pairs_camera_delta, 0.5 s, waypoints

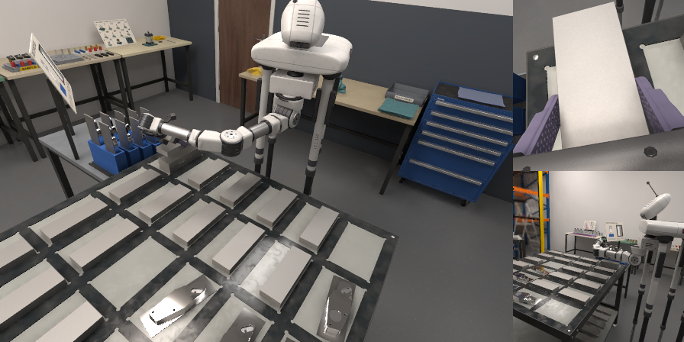R -378 -142 1379, 34 26 90, 83 36 -42, 75. Base. Camera 820, 6 -81 -58

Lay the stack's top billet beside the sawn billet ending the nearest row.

position x=+136 y=+59 z=-65 rotation rx=+2.4 ry=-25.5 rz=-17.8 grip=-10 | base forward=+0 left=+0 turn_left=+0.0
